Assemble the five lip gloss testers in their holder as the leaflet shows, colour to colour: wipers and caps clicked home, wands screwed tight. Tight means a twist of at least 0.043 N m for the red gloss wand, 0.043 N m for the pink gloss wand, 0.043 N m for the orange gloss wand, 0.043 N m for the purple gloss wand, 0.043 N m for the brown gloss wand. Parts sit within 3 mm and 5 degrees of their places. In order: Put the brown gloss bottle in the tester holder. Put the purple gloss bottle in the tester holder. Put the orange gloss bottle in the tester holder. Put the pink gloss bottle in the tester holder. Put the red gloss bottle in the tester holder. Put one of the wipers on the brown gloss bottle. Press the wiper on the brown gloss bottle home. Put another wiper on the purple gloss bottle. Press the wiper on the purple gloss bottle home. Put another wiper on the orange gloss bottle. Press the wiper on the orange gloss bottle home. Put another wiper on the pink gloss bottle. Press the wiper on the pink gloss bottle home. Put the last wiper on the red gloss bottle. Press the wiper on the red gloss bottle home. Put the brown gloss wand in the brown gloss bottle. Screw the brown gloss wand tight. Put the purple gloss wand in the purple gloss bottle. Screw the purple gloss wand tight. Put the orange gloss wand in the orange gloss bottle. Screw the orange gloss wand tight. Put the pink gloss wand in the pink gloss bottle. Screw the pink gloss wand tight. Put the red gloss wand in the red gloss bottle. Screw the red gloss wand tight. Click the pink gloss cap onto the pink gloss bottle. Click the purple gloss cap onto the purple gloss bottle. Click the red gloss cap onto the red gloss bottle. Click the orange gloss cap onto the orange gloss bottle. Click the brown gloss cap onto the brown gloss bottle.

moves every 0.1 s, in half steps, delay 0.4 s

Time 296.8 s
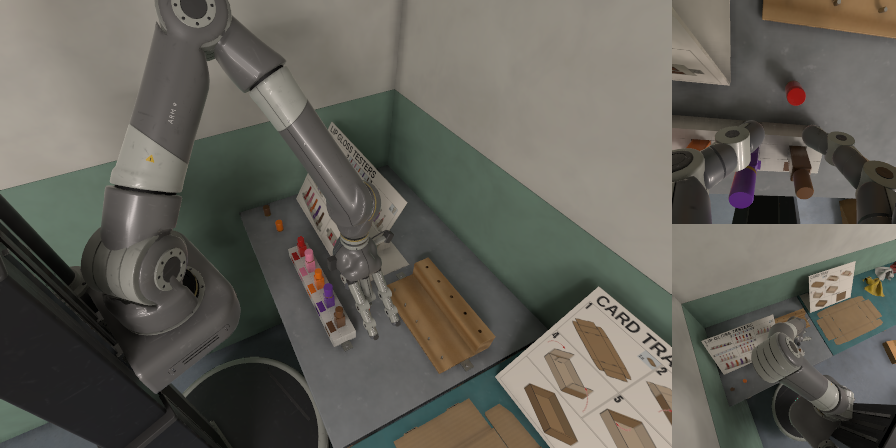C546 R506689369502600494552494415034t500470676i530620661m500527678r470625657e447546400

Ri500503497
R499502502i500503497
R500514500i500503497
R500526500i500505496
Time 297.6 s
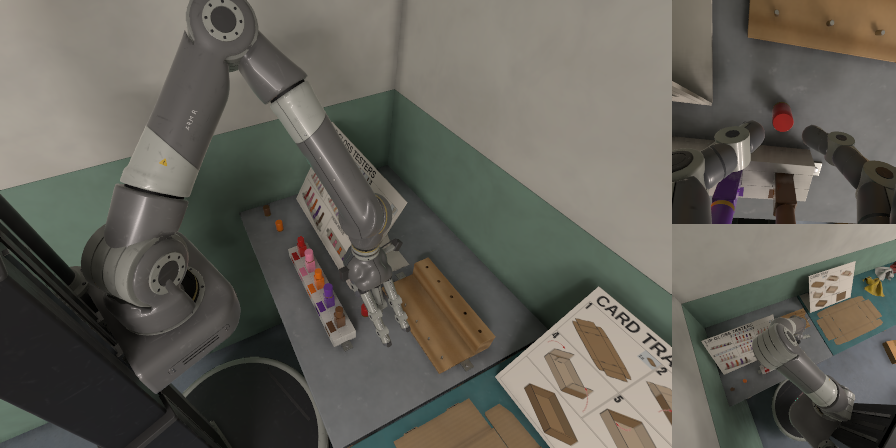C546 R510694368503600495552494415034t500470676i530616665m500527678r470625657e452549401

R500510500501498498500t500505500m500496500r500500499
R500502500501496498500t500505500m500496501r500501499
R500498500500498500500t500505500m500496500
R500498500500502500500t500505500m500495500
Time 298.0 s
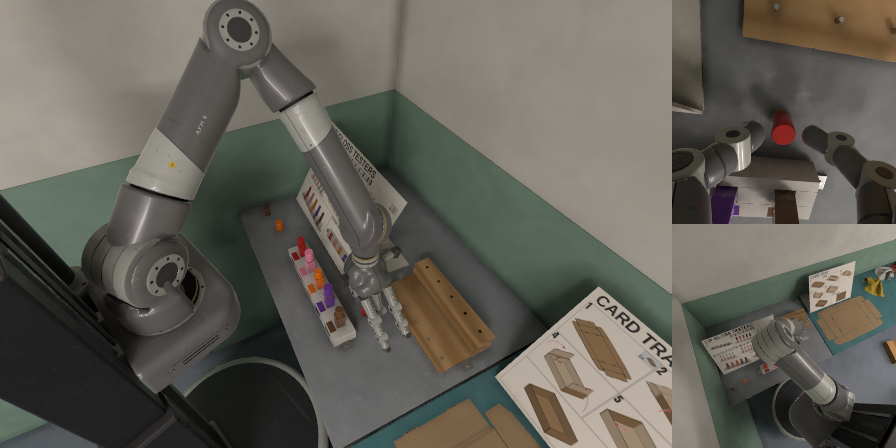C546 R510700368503600495552494415030t500472676i530621660m500525678r470624657e456553402

Rt500505500m500495500
R500500500t500504498i500503497m500492497r500498502
Rt500511495i500500499m500481492r500494505
Rt500519491i500496503m500470485r500493506
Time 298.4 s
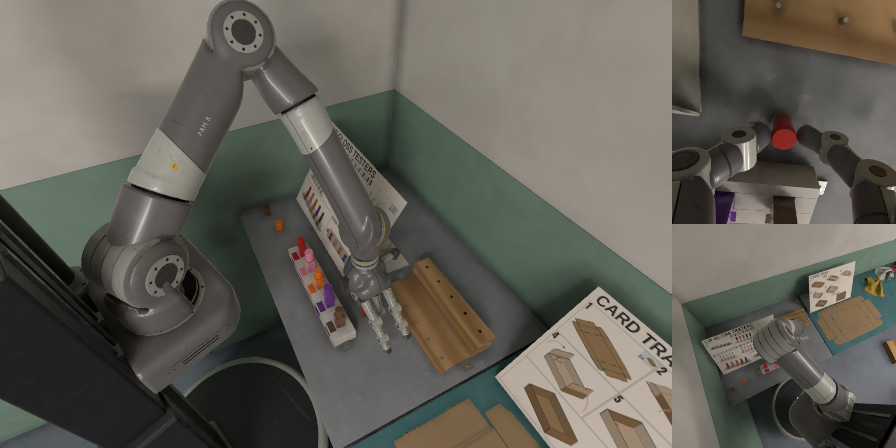C546 R510700368503600495553494416021t500477676i530621661m500521678r470625656e456552401

R500498500t500520491i500494504m500470485r500492506
R500492500t500520492i500495504m500470486r500492506
R499484502i500497502r500492506
R488472511500494500500r500492505
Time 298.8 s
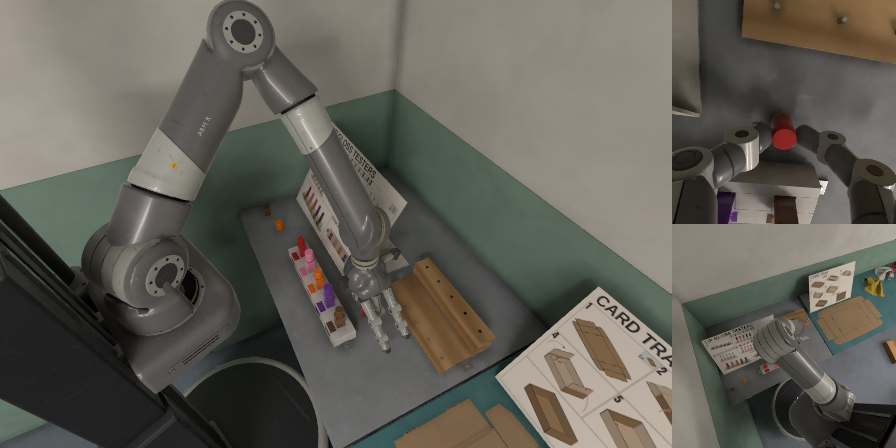C546 R510700368503600495553494415017t500479675i530618663m500519678r470621660e456552401

R474460524500484500500i500499500r500492505
R458444541500478500500i500497502r500492505
R446434555497476501500i500495503r500492505
R440430563497476501500i500494503r500492504
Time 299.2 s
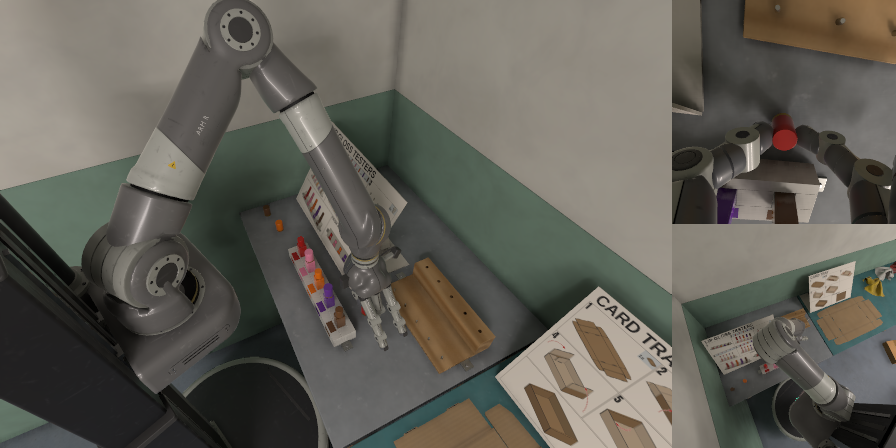C546 R509698369503600495553494416016t500479675i530609670m500519677r470612667e453549400

R440432568499474502500i500497502r500493504e411436450
R439434572501470503500i500497502r500494503e434430419
R440438575501468503500e447436414
R435450582500466500500i500499500e450458435
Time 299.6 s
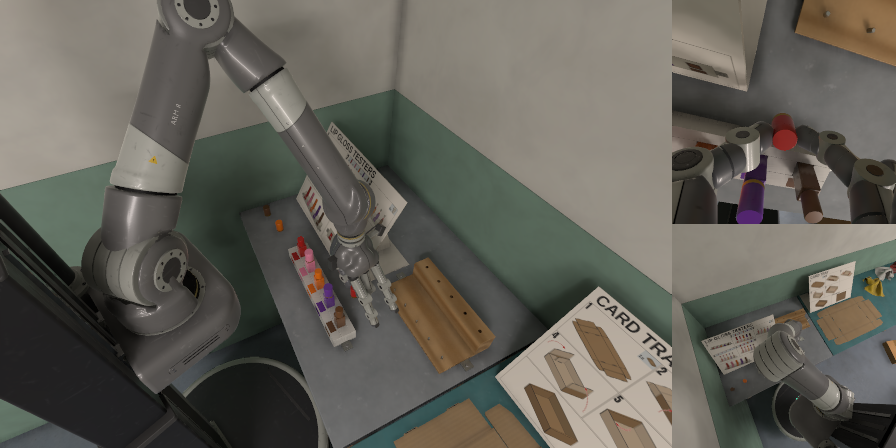C546 R499685378505600495567493426016t500479675i530605672m500519677r470602673e433538397

R431464588500464500500e451476462
R429488580499468502500e459494489
R431510567499476502500i500497501
R444518547
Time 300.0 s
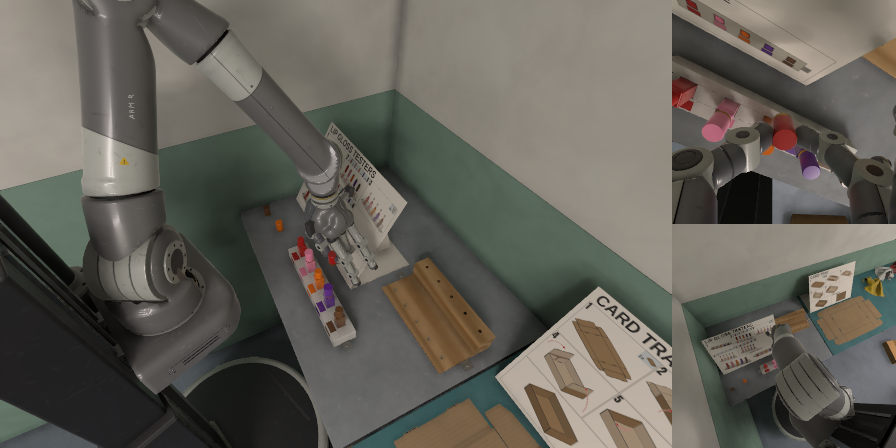C546 R486671394505600497582494443016t500479675i530602674m500519677r470595676e420525380

R458516530502496501500i500496502
R477508513i500496502
R493502503
hold
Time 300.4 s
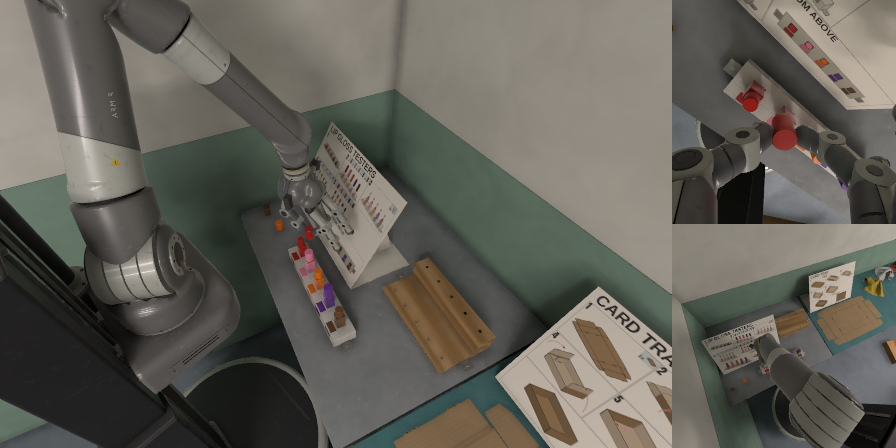C546 R470669410506600497592493461016t500479675i530600674m500519677r470595676e411525380

hold
R501514498
R501528498
R500534500
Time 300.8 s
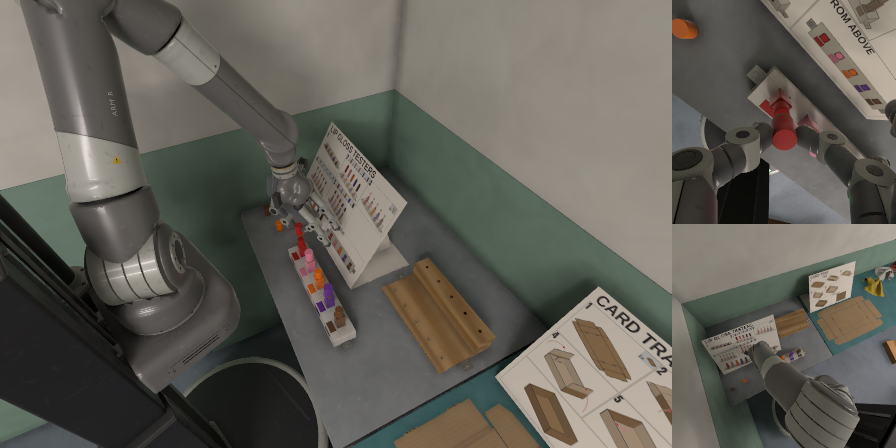C546 R466671413506600498592494462016t500479675i530596676m500519677r470595676e410525380

R500532500
R498530499
R500526500
R500522500
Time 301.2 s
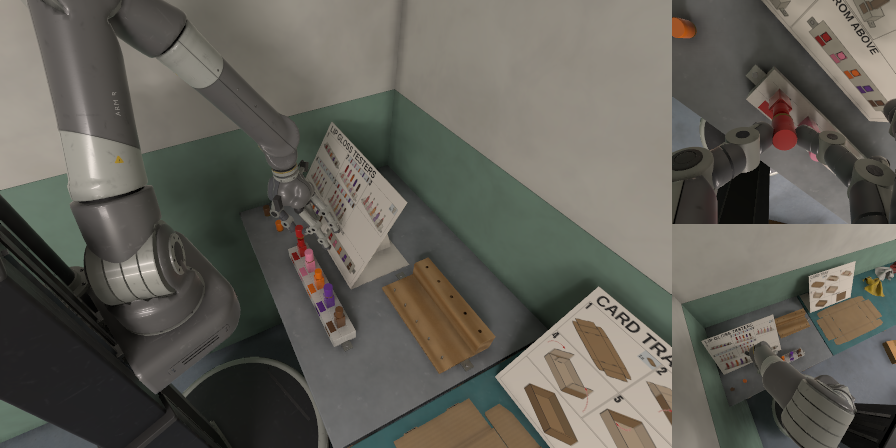C546 R466675413506600498592494462016t500479675i530596676m500519677r470595676e412527385

R500516500
R501510498
hold
hold
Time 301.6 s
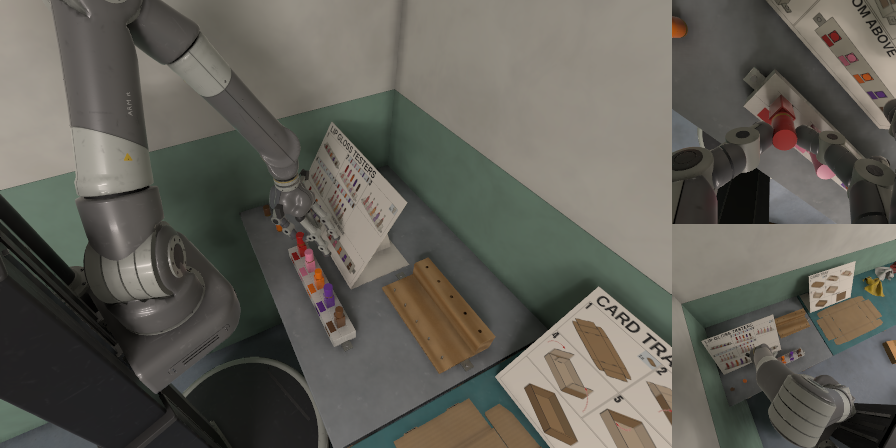C546 R466682413506600498592494462016t500479675i530596676m500519677r470595676e415530389

R498502499t500514494i500499500m500477490
R498500499t500505498m500492497
R500500500t500499500i500501500m500501500
Rt500498500i500501500m500502500
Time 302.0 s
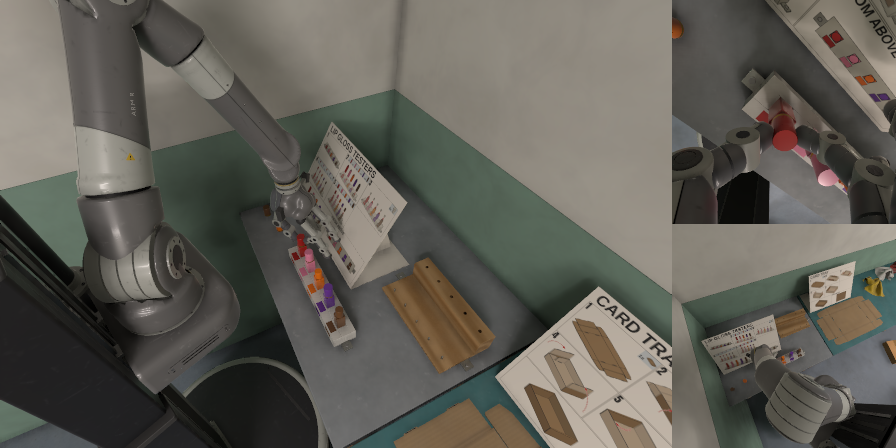C546 R466682413506600498592494462016t500480675i530596676m500519677r470595676e415530389

Rt500497500m500502500
Rt500496500m500503500
Rt500494500i500514492m500505500r500514492
Ri500517490r500519489
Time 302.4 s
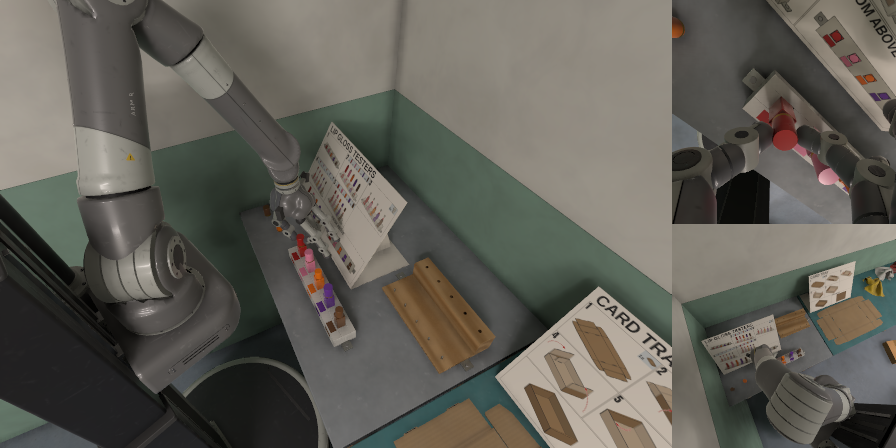C546 R466682413506600498592494462021t500477675i530596676m500522678r470595676e415530389

R500498500t500496501i500516490r500520488
R500492500i500516489r500516488
R500484500i500513490m500501500r500511491
R500476500r500507494
R499472504i500503497r500504497
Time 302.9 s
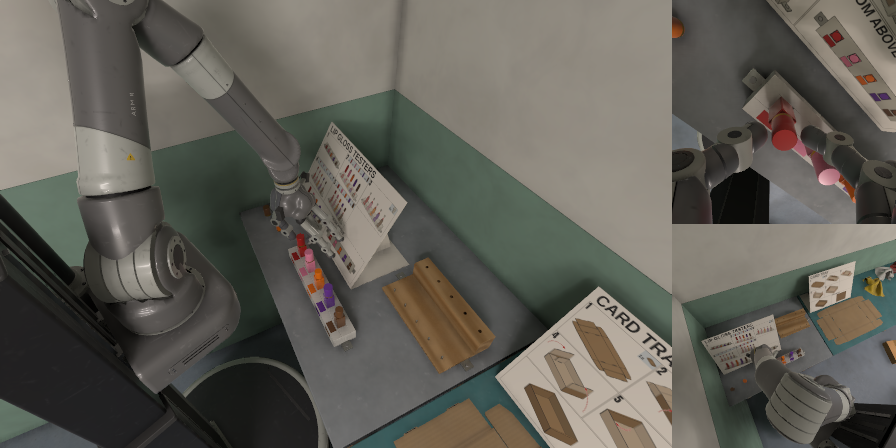C546 R466682413506600498592494462031t500472675i530611668m500526678r470613666e415530389

R501476527i500505496
R499486552
R486496575i500503497
R468506587
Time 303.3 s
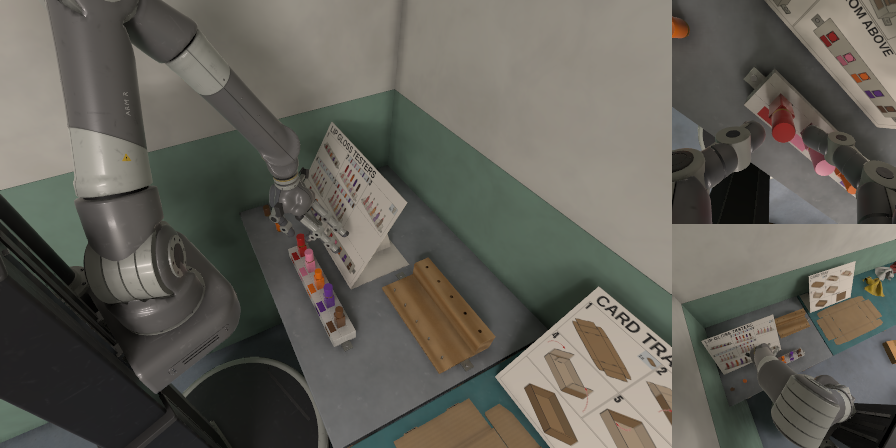C546 R466677413506600498592494462033t500470676i530621660m500527678r470624657e413528385

R447526582
R432546572
R430556561
R438556550
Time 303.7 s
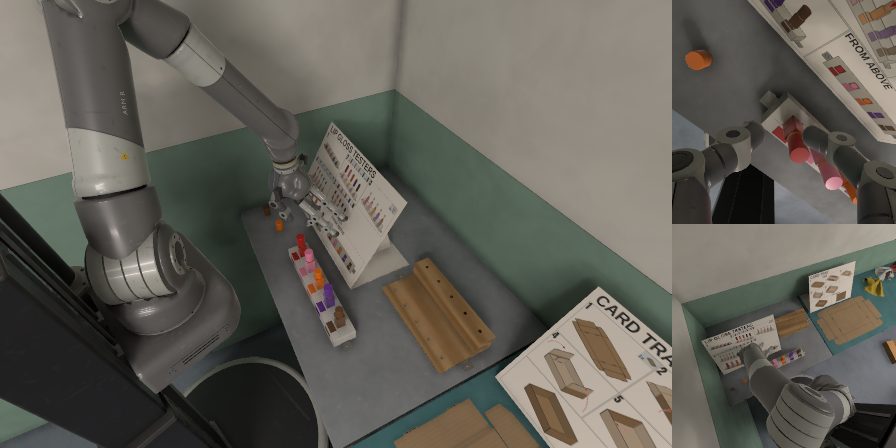C546 R463676428506600498592494462034t500470676i530625657m500527678r470624657e408531391

R455546537
R474534528
R490516515
R498504503
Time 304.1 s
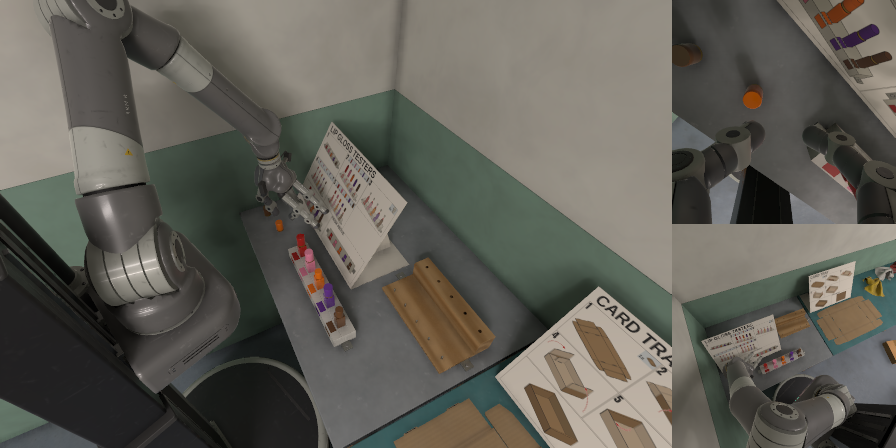C546 R448687442506600497592493462034t500470676i530625657m500527678r470624657e399541401

hold
hold
R500514500
R501526498499500502500
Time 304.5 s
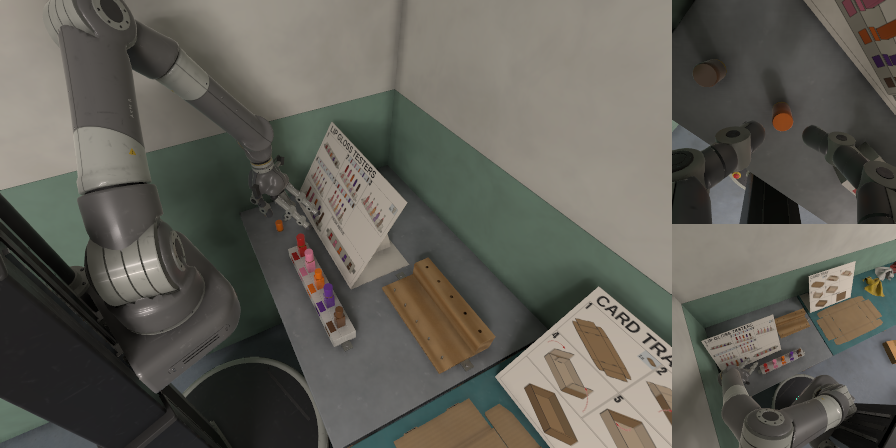C546 R444692446506600498592494462034t500470676i530625657m500527678r470624657e398544404

R501530498
R500528500t500501500e500520517
R501524498t500504499i500498502m500495499r500499501
R500518500t500504500i500500501m500498500r500500499
